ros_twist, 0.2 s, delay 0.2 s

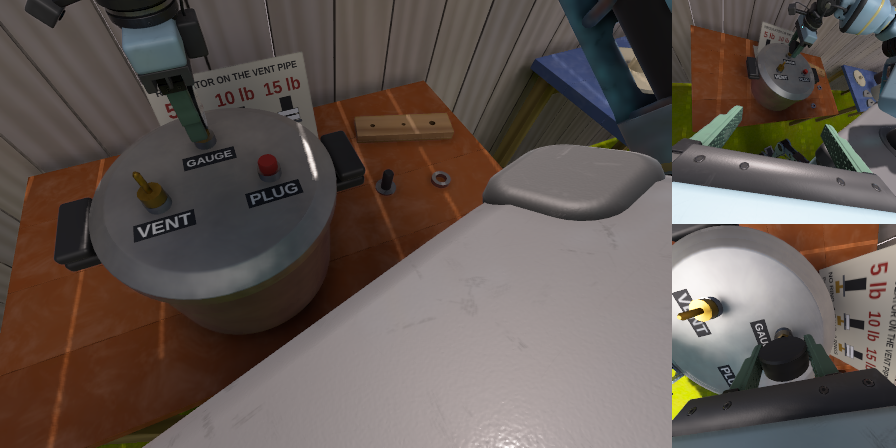R 567 -94 269, 0 -1 -100, 96 -27 1, 55. L 273 240 478, 45 -62 -65, -59 -75 31, 110. Base. Head -36 57. Camera 183 -41 539, 44 -32 -84, -59 -81 0

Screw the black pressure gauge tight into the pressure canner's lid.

right_twist: {linear: {x: 0.000, y: 0.000, z: 0.000}, angular: {x: 0.00, y: 0.00, z: 0.00}}
right_gripper: {position: 0.070}
left_twist: {linear: {x: 0.000, y: 0.000, z: 0.000}, angular: {x: 0.00, y: 0.00, z: 0.00}}
left_gripper: {position: 0.110}
cmd_vel: {linear: {x: 0.000, y: 0.000}, angular: {z: 0.00}}
head: {pan: 0.00, tilt: 0.00}
